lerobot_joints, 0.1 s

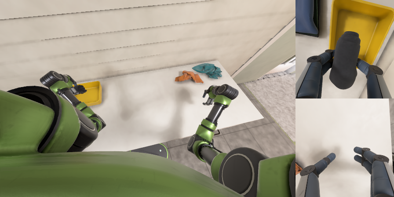R joints 19 12 107 17 -82 156, 561 -348 946, 0 0 -100, -99 -15 0, 45, tips 0 -32 145, 12 31 147, -12 31 147. L joints 59 19 103 19 -85 156, 392 657 987, 2 1 -100, 87 50 2, 18, tips 0 18 145, 12 -17 146, -12 -18 146. Torso joints 658. Base. Camera 97 16 1645, 47 11 -88, 22 -97 0
{"right_j1.pos": 18.6, "right_j2.pos": 11.6, "right_j3.pos": 107.0, "right_j4.pos": 17.1, "right_j5.pos": -82.1, "right_j6.pos": 156.1, "right_grip.pos": 36, "right_thumb_x.pos": 0.0, "right_thumb_y.pos": -31.6, "right_thumb_z.pos": 145.4, "right_index_x.pos": 11.5, "right_index_y.pos": 30.6, "right_index_z.pos": 147.0, "right_middle_x.pos": -11.5, "right_middle_y.pos": 30.5, "right_middle_z.pos": 146.8, "left_j1.pos": 58.5, "left_j2.pos": 19.1, "left_j3.pos": 103.4, "left_j4.pos": 18.5, "left_j5.pos": -85.2, "left_j6.pos": 156.3, "left_grip.pos": 14, "left_thumb_x.pos": 0.0, "left_thumb_y.pos": 17.5, "left_thumb_z.pos": 144.7, "left_index_x.pos": 11.5, "left_index_y.pos": -17.5, "left_index_z.pos": 146.0, "left_middle_x.pos": -11.5, "left_middle_y.pos": -17.8, "left_middle_z.pos": 146.1, "t1.pos": 657.7, "forward.pos": 0.0, "left.pos": 0.0, "turn_left.pos": 0.0}

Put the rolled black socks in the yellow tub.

{"right_j1.pos": 18.6, "right_j2.pos": 11.6, "right_j3.pos": 107.0, "right_j4.pos": 17.1, "right_j5.pos": -82.1, "right_j6.pos": 156.1, "right_grip.pos": 36, "right_thumb_x.pos": 0.0, "right_thumb_y.pos": -32.0, "right_thumb_z.pos": 145.9, "right_index_x.pos": 11.5, "right_index_y.pos": 30.3, "right_index_z.pos": 147.1, "right_middle_x.pos": -11.5, "right_middle_y.pos": 30.5, "right_middle_z.pos": 147.0, "left_j1.pos": 58.4, "left_j2.pos": 19.4, "left_j3.pos": 102.2, "left_j4.pos": 18.5, "left_j5.pos": -84.3, "left_j6.pos": 156.2, "left_grip.pos": 3, "left_thumb_x.pos": 0.0, "left_thumb_y.pos": 15.0, "left_thumb_z.pos": 143.7, "left_index_x.pos": 11.5, "left_index_y.pos": -15.1, "left_index_z.pos": 145.5, "left_middle_x.pos": -11.5, "left_middle_y.pos": -15.6, "left_middle_z.pos": 145.9, "t1.pos": 657.8, "forward.pos": 0.0, "left.pos": 0.1, "turn_left.pos": 0.0}
